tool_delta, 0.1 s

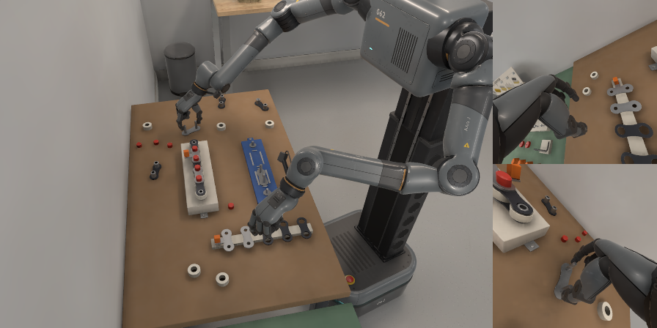R -243 974 1259, -1 100 2, -91 0 -42, 37, tips 16 9 124, 27 81 125, 6 44 74, -13 40 66. L 42 857 648, 0 100 0, 82 0 57, 30, tips 17 -14 124, 26 -78 125, 6 -44 75, -13 -40 67. Base. Camera 1012, -1 69 72, 100 2 0

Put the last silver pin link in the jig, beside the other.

R502498493500500499484t501515498i499486498m500500497r500500497 L500500500500500500499t500500500i500500500m500500500r500500501
